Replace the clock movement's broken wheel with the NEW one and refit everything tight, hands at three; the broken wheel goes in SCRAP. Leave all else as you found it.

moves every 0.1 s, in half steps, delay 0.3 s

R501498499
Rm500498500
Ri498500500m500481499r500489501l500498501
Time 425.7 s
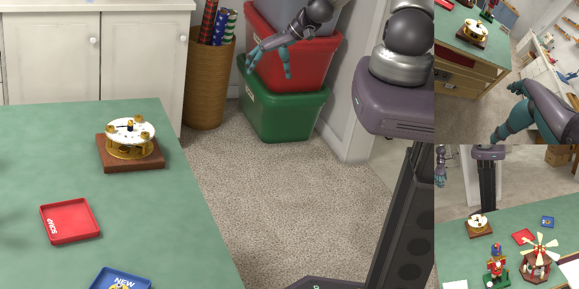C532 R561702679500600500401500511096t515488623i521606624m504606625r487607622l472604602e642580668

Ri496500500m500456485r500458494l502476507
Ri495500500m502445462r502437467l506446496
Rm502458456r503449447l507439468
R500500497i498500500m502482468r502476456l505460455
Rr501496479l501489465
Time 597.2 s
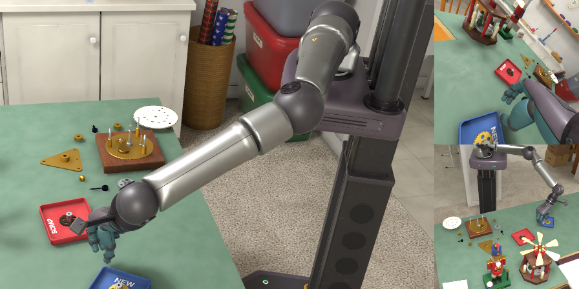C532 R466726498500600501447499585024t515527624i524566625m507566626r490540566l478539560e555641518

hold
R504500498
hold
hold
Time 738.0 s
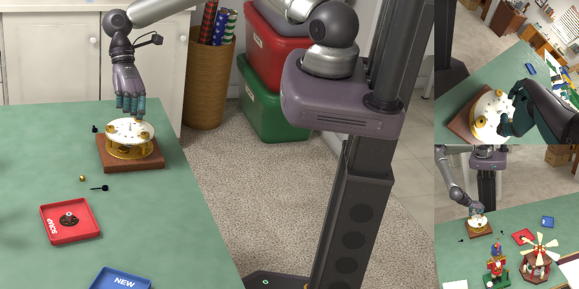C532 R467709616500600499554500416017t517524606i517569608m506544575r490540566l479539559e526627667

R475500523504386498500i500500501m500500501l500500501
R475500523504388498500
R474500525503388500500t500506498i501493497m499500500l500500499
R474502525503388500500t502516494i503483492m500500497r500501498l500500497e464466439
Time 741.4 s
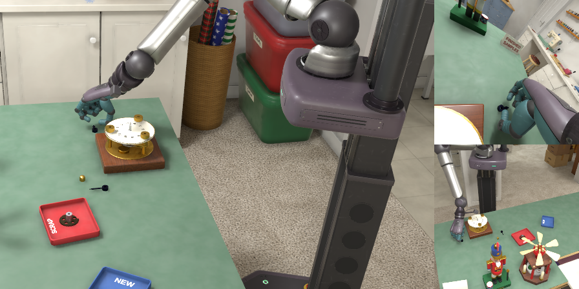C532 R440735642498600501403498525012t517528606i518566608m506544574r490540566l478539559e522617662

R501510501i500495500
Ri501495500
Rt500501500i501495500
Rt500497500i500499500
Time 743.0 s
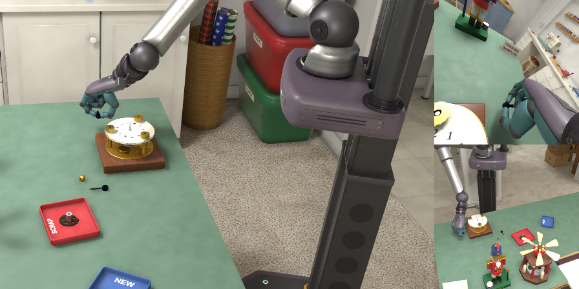C532 R445723636497600501403497524003t518533606i518560608m506544566r490540559l479540553e525607662

R586470417r499501499l500501499e511478500
R574488427e501496499
R556500443e494508500
R534506466
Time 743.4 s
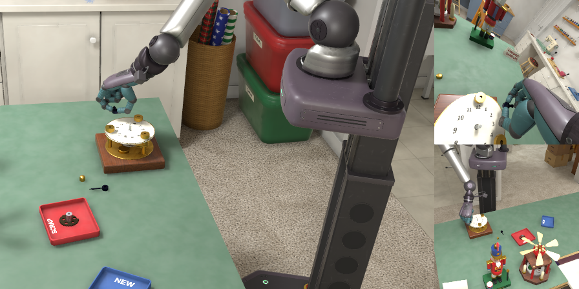C532 R457715625497600501403497524004t518533606i518560608m506545565r490541558l478541553e529600663

hold
hold
hold
hold
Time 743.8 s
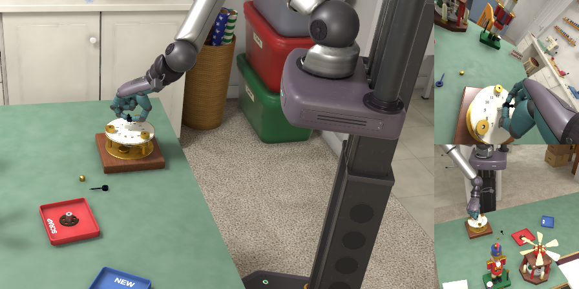C532 R466714616497600501403497524004t518533606i518560608m506545565r490542558l478542552e529600663

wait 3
R501504501500494497500
R501510501500490494500
R501516501500490494500
R501516499
R503514500
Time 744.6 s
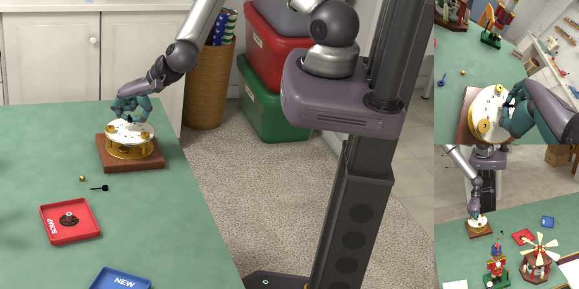C532 R466715615498600501403498523004t518533606i518560608m506545565r490542558l478542552e529600663

R501514499
R503514500
R503514500
R501514501
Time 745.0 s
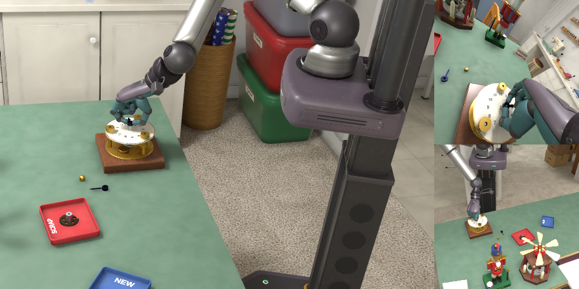C532 R466717615500600501402500519004t518533606i518560608m506545565r490542558l478542552e528601662

R501512501
hold
R503504500
hold
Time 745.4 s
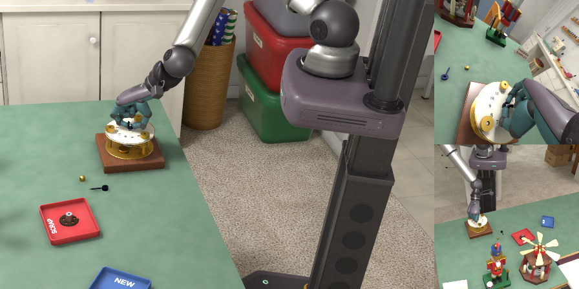C532 R466720615500600501402500519004t518533606i518559608m506545565r490542558l478542552e527604663

hold
Rt499502499i501496498r500501499
Ri501497498r500501500
Rt500501500i500499500r500501500
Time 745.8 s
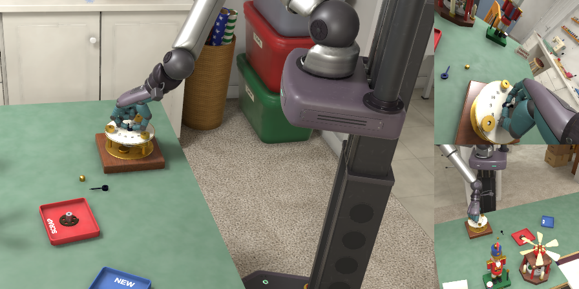C532 R466721615500600501402500519004t518533606i518559608m506545565r490542558l478542552e527605663

Rt501499500i500501500r500499500
Rt500496501i499503500r500499500
Rt500494500i499505499
Rt499494501i499506500m500499504r500499504l500499502
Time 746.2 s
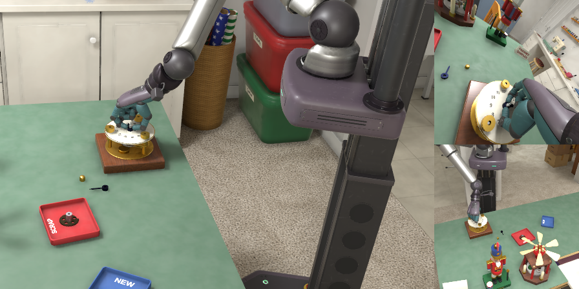C532 R466721615500600501402500519004t518533606i518560608m506545565r490542558l478542552e527605663

Rt499498500i499504500m500500506l501497503
Ri500501500m500500506l500499503
R501496499m500500505r500500502
R500480494500504500500m500499504r500500502l500500502
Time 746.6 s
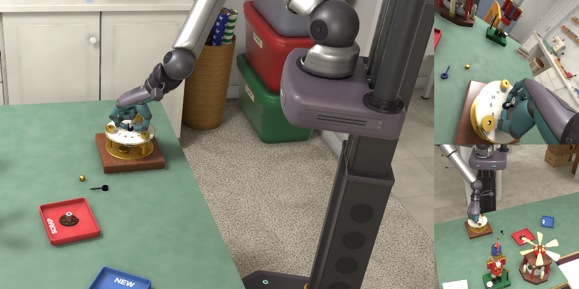C532 R466721616500600501402500519012t518527607i518565608m506544566r490541558l478541552e527605663

R497464483500512500500m500500502r500500502e494476483
R489462451500538500500m500500501r500500502e460490457
R479474417500562503500r500500502l501500502e423522430
R472498392500582503500m500500501r500500502e392558402
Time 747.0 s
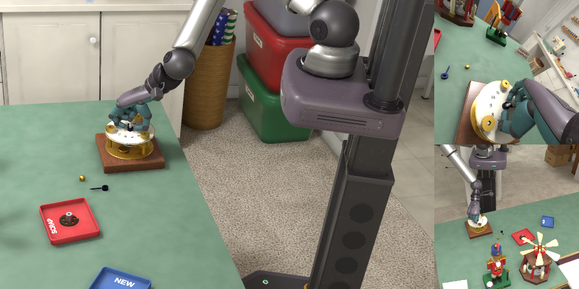C532 R466721615500600501402500519012t517527607i517566608m506544573r490540562l478540556e527604663

R471520382501590501500r500500502
R474540382501590501500l500500502
R477550385503588503500
R478560395503582503500e428610361
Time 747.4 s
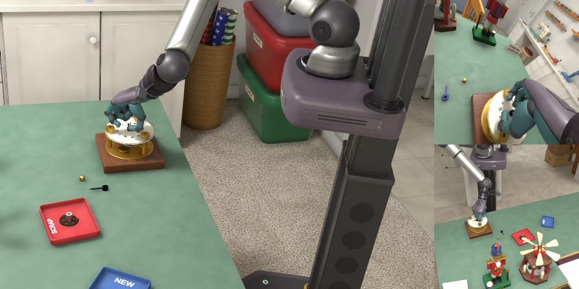C532 R463716604499600500412499547012t517528607i517566608m506544574r490540565l479539558e517606653

R481566406501574501500
R488566431503554500500
R493556458501534501500
R498536482501516501500
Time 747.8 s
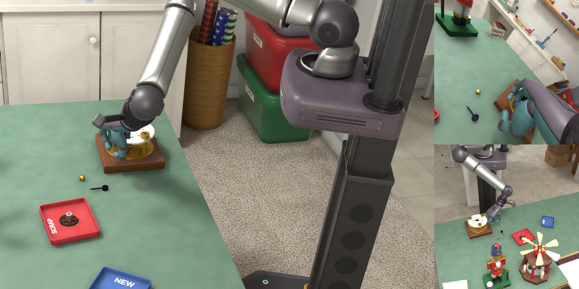C532 R458724585499600501448498585012t517528607i517566608m506544574r490540566l479539560e500622630

R500516494
hold
hold
hold
